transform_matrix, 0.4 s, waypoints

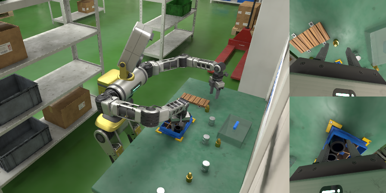R 382 49 56, -9 11 -99, -77 -63 0, 55. L 489 399 142, 0 0 -100, 76 -65 0, 55. Base. Camera 758 -1018 1059, -41 71 -57, 86 51 1
right matrix: 0.627 -0.774 -0.088 0.382 -0.767 -0.633 0.106 0.049 -0.137 0.001 -0.991 0.056; gripper: 0.055
left matrix: 0.650 0.760 0.005 0.489 0.760 -0.650 0.001 0.399 0.004 0.003 -1.000 0.142; gripper: 0.055
base: 0.000 0.000 0.000

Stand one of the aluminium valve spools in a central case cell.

right matrix: 0.635 -0.768 -0.079 0.393 -0.762 -0.640 0.098 0.041 -0.126 -0.003 -0.992 0.090
